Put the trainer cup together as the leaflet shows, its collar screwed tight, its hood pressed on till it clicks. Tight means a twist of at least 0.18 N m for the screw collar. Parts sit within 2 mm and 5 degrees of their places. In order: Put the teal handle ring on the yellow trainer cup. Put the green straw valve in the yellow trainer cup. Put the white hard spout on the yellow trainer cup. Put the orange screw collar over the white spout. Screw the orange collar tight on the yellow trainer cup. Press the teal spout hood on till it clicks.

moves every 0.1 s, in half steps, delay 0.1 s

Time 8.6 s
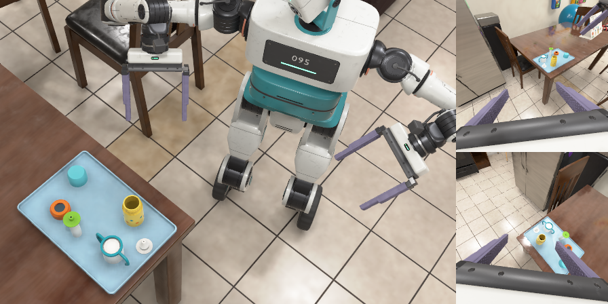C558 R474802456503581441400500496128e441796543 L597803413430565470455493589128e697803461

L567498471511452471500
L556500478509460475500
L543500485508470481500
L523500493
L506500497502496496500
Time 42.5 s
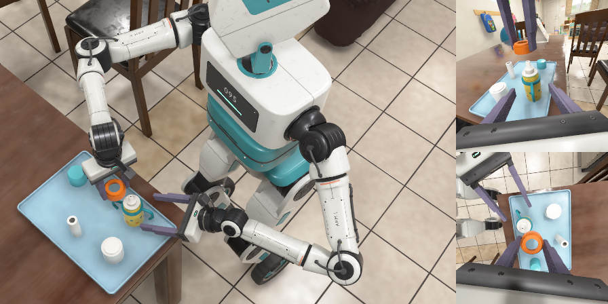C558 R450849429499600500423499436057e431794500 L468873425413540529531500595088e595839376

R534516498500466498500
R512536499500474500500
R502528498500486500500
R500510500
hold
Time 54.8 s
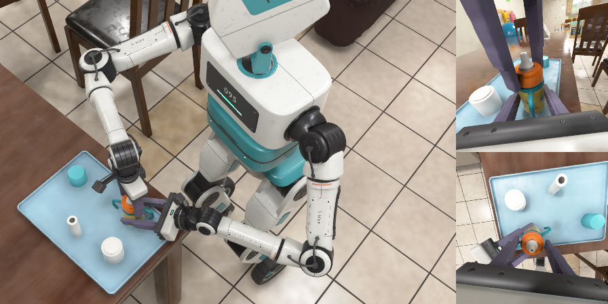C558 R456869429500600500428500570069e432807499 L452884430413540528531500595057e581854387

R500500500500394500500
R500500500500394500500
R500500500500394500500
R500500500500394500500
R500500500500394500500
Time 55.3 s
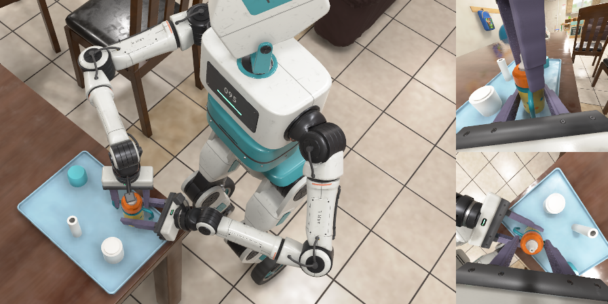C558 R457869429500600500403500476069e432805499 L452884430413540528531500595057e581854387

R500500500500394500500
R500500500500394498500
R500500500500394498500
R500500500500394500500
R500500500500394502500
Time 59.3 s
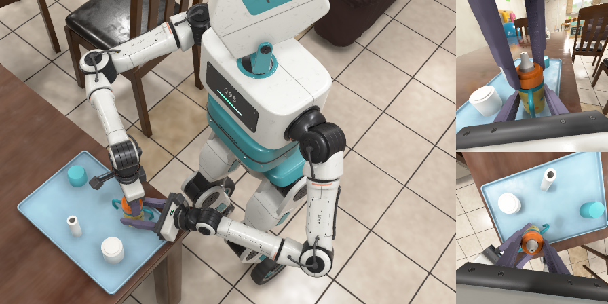C558 R457869429500600500479500598056e433809499 L452884430413540528531500595057e581854387

R498500500500592500500
R498500500500572500500
R498500498500542500500
R498500498
hold
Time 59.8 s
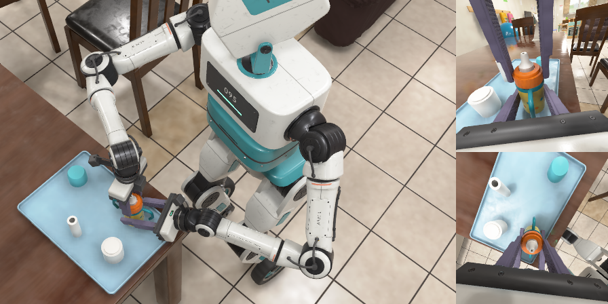C558 R457869429500600500539499592056e433811499 L452884431414540531534500594057e581852384

hold
R498500498500508500520 L498500498500494500529
hold
hold
hold
hold
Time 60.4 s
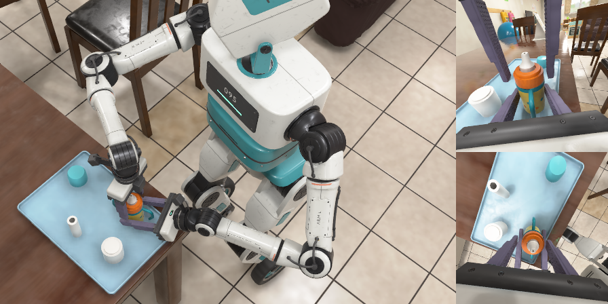C558 R456869429500600500542500591076e433811499 L452884430413541529532500595085e581853386

hold
hold
hold
R500472502 L523478491
R500442502500498500500 L547456485
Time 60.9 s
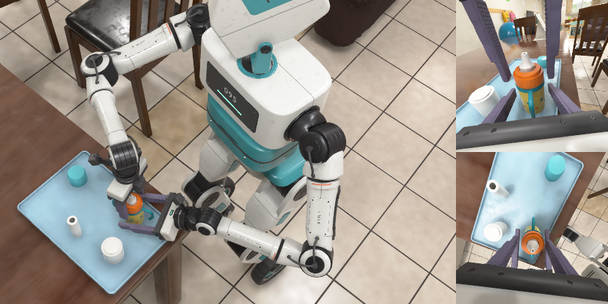C558 R456867429501600500542500591076e433810499 L453882430413540529531500595086e583853386

R498426502500494502500 L562442479
R489430507500494502503e490446505 L566432475500498498500
R464468522500494500500e481458530 L562430463499492494500
R440510539500492498505 L555428452499488490500
R429534548500490498500 L548428443500484486500
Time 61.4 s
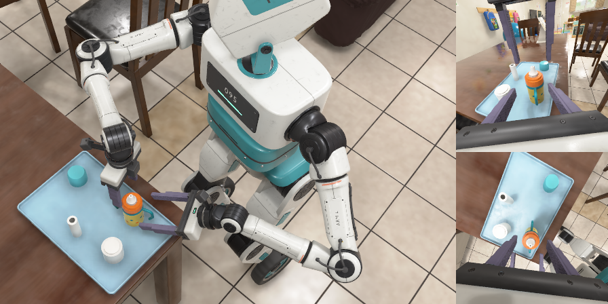C558 R449856434500600500537500593081e429801505 L470864420413544523526499597086e599840378

R427538548500490500500 L546428437500482484500e528422463
R425540550500490502500 L545428435500482484500
R425542550500490500504 L545426433500482484500
R425542550500490500500 L545428435500482482500
R425540548500492500503 L545428435500482482500
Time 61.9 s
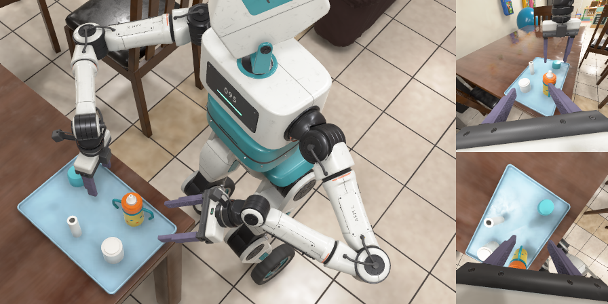C558 R429867448500600500527500596085e425806523 L483844403419558509508496600086e606818369

R425540548502492502500 L545428435500480484500
R429538548500492502500 L545428433500480484500
R442532538500492500500 L545426433500482484500
R457522529500494500500 L545424435500482484503
R477512514 L547426435500480482500
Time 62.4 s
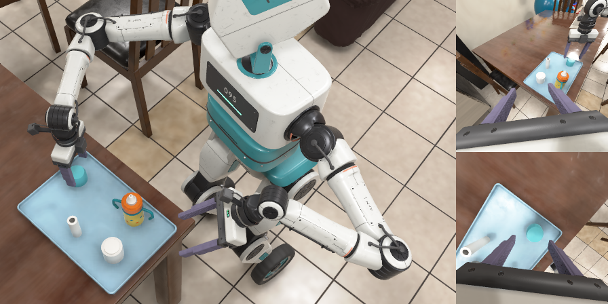C558 R411877460501600500520500598088e425808533 L497822383430571494488497599086e611804368

L549426434500480482500
L548426437500482484500
L546428439500482484500
L539440450500484486500
L528456463501488490500
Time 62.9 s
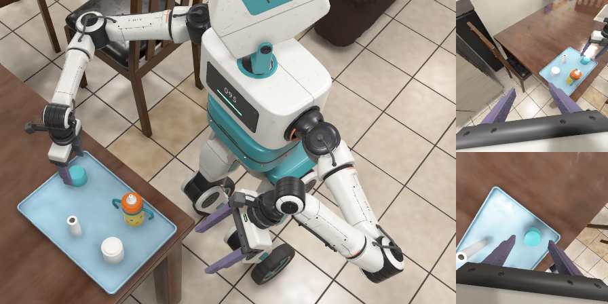C558 R411877460500600500520500598088e425808534 L508805369441579484473499596089e603800364

L514476480
L503492494500498498500
hold
L500500500
R500502500500500500489
R502518502
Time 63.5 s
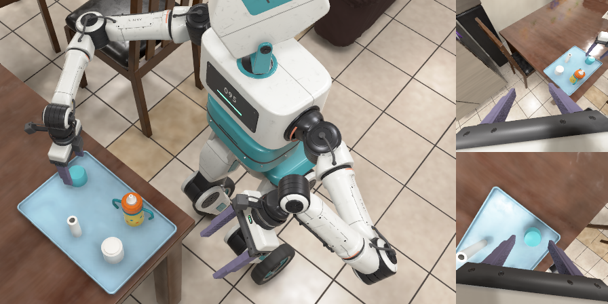C558 R411877460500600500520500598088e425808534 L510802366443581483470500596089e601799364

R504534504500500500487
R502536502
R500532500
R500528500
R500528502
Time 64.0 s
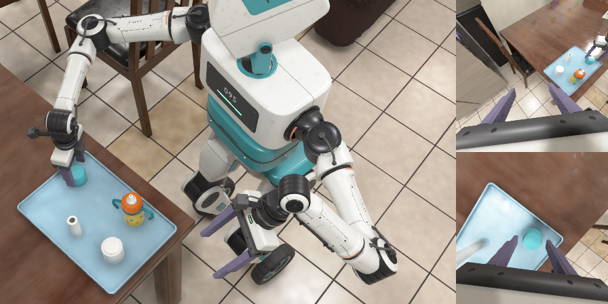C558 R412885460500600500520500598075e426812534 L510802366443581483470500596089e601799364

R500526500
R500524500
R500514500
hold
hold
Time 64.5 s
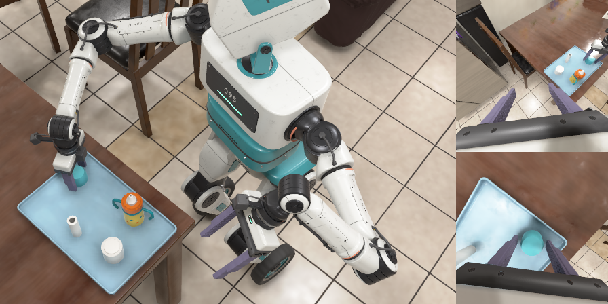C558 R412890460500600500520500598075e426814533 L510802366443581483470500596089e601799364

R500500500500500500470
hold
hold
hold
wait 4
R506472495500486500500
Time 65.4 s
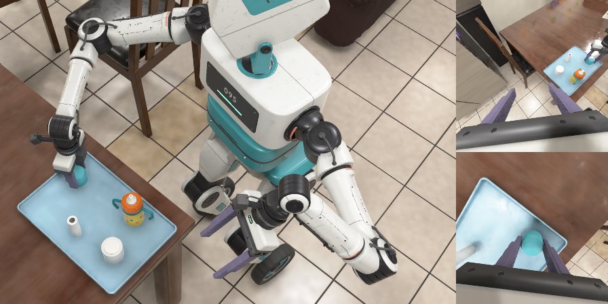C558 R412890460500600500520500598056e426814533 L510802366443581483470500596089e601799364

R515442488500472500500
R537432474500466500500
R560434461500468500500
R570436454502470500500
R572436454502470500500
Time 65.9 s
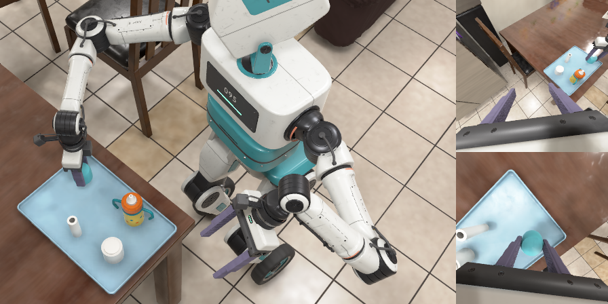C558 R421875454500600500494500600056e425808527 L509802366443581483470500596089e600799364

R569436452500468500500
R569436452500468498500
R570436454500470498500e508464443
R572436454500470500500
R571436452500470500500
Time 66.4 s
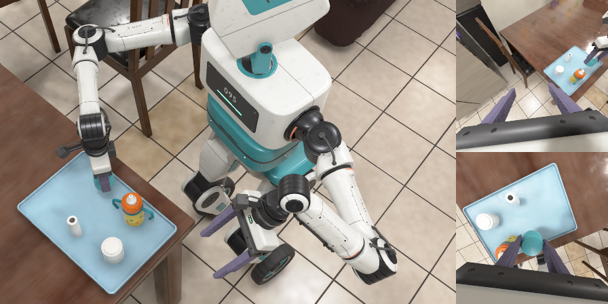C558 R440857440500600500465500594056e427799511 L509802366443581483470500596089e601799364

R568440455500470498500e521458437 Le500500500
R560458459500468498500e521456450
R549482467500468500500e518472462
R528514481500474500500
R509538493500482498500
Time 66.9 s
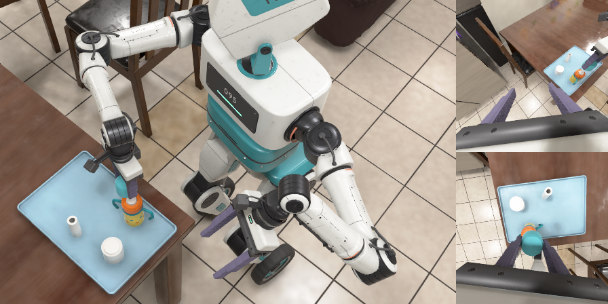C558 R456847429499600500439499579056e432792498 L510802366443581483470500596089e600800363

R502532500498490498500
hold
R500500500
hold
hold
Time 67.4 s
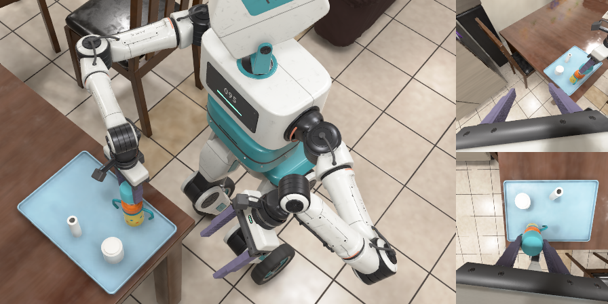C558 R457852429500600500434500575056e431794499 L510802366443581483470500596089e600800363

hold
hold
R500524500
R498548500
R498548500
R500534500
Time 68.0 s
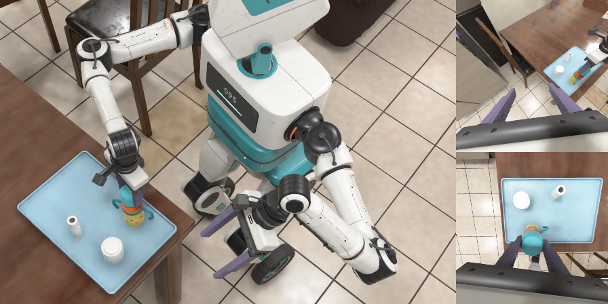C558 R456860429500600500434500576056e431798499 L509802366443581483470500596089e600800363

R500526500
R500522500
R500522500
R500524500
R498526500
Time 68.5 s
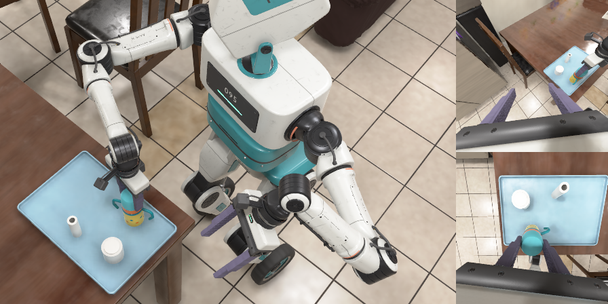C558 R457863429500600500434500575056e431800500 L510802366443580483471500596089e600799364

hold
hold
R498512500
R498502500
R500494498
R500488498
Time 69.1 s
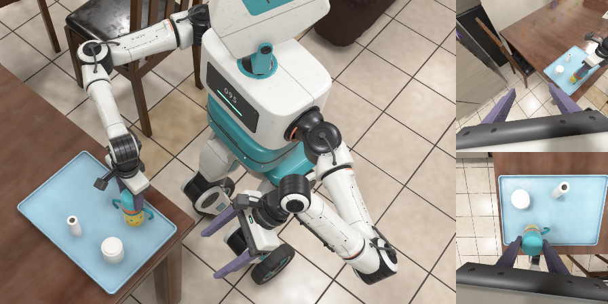C558 R456863429500600500434500576056e431800500 L509802366443581483470500596089e600800363

R500488500
hold
hold
R500498500
hold
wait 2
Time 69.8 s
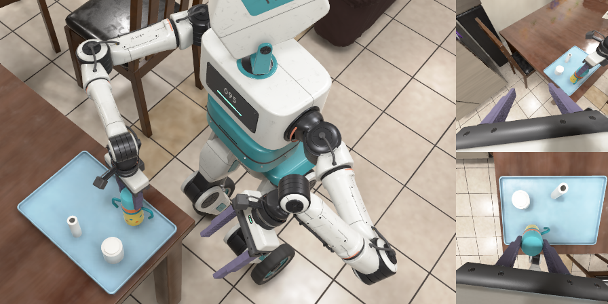C558 R457861429500600500434500576056e431799500 L509802366443581483470500596089e600800363

R500506500
R500512500
R500510500
hold
hold
R500500500500500500517
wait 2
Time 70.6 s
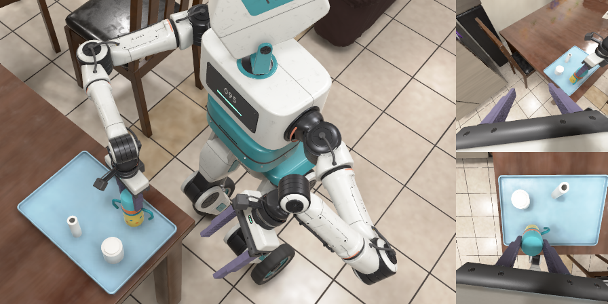C558 R457863429500600500434500576056e431800500 L510802366443581483470500596089e600800363

hold
hold
hold
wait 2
R500470498498498502500
R496440500493494507503
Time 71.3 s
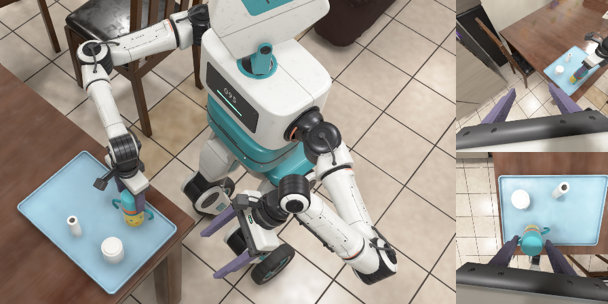C558 R456861429500600499434500575073e431799500 L509802366443581483470500596089e600800363

R485428514487490511500
R471432531481488514509
R453444551476484519500
R443458566472482521510
R439464573472480521500
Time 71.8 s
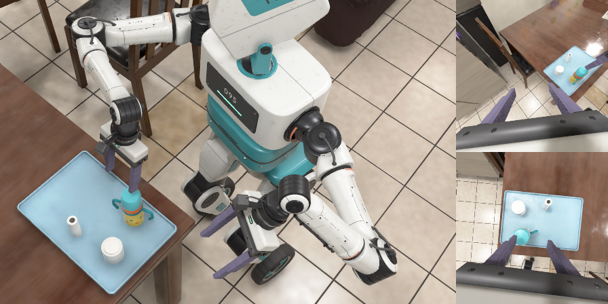C558 R447844439485597479424503565087e425792521 L510802366443581483471500596089e600800364

R441464569472480521503
R454472557478484518500
R466480542485490514500
R482488520493494507500
R495496507498498502500
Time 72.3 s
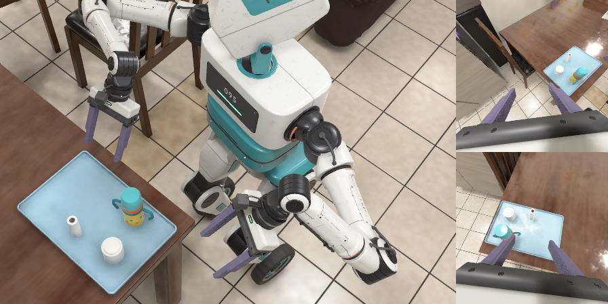C558 R436837453475588459416502554090e426793549 L510802366443581483471500596089e601800364

hold
hold
hold
hold
hold
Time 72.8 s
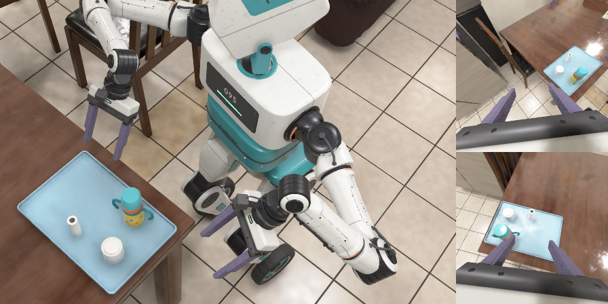C558 R436837453475588459416502554090e426793549 L510802366443581483470500596089e600800363

hold
hold
hold
hold
hold
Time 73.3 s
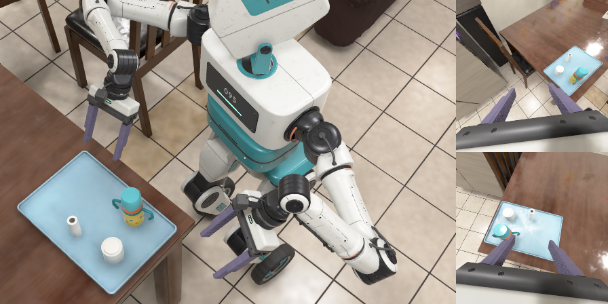C558 R436837453475588459416502554090e426793549 L510802366443581483470500596089e600800363

done
